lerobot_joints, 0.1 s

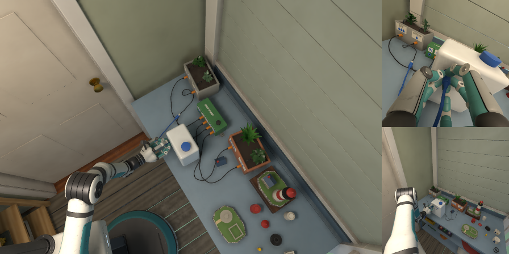R joints -64 70 97 49 -69 112, 498 508 166, 93 31 -22, 16 -84 -51, 10, tips 0 -12 145, 15 -8 143, 8 12 146, -5 10 142, -9 -3 143. Torso joints 874. Base. Camera 555 113 1474, 7 32 -95, 95 -31 -4
{"j1.pos": -64.4, "j2.pos": 69.7, "j3.pos": 97.1, "j4.pos": 48.9, "j5.pos": -68.6, "j6.pos": 111.7, "grip.pos": 6, "thumb_x.pos": 0.0, "thumb_y.pos": -12.5, "thumb_z.pos": 145.1, "index_x.pos": 15.3, "index_y.pos": -7.9, "index_z.pos": 143.1, "middle_x.pos": 7.6, "middle_y.pos": 12.2, "middle_z.pos": 145.7, "ring_x.pos": -4.9, "ring_y.pos": 10.4, "ring_z.pos": 142.0, "little_x.pos": -9.1, "little_y.pos": -3.4, "little_z.pos": 143.3, "t1.pos": 874.0, "forward.pos": 0.0, "left.pos": 0.0, "turn_left.pos": 0.0}

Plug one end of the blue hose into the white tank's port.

{"j1.pos": -63.8, "j2.pos": 70.2, "j3.pos": 97.2, "j4.pos": 46.3, "j5.pos": -69.0, "j6.pos": 120.6, "grip.pos": 9, "thumb_x.pos": 0.0, "thumb_y.pos": 9.8, "thumb_z.pos": 129.6, "index_x.pos": -11.6, "index_y.pos": 2.3, "index_z.pos": 123.0, "middle_x.pos": -11.2, "middle_y.pos": -17.7, "middle_z.pos": 118.5, "ring_x.pos": 8.5, "ring_y.pos": -10.6, "ring_z.pos": 123.3, "little_x.pos": 15.8, "little_y.pos": 6.5, "little_z.pos": 121.9, "t1.pos": 873.8, "forward.pos": -0.1, "left.pos": -0.1, "turn_left.pos": 0.0}
